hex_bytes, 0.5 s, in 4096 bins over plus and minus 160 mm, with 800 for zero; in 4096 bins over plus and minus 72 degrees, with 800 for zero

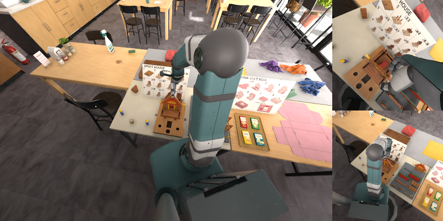R 44 579 479, -6 82 -58, 7 58 81, 30, tips 15 29 124, 23 73 98, 5 75 105. Base. Head -17 58. Camera 864, 0 85 53, 100 0 0

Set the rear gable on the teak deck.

3E99896BB80582D846AFD800800800800800800800800800800800800800800
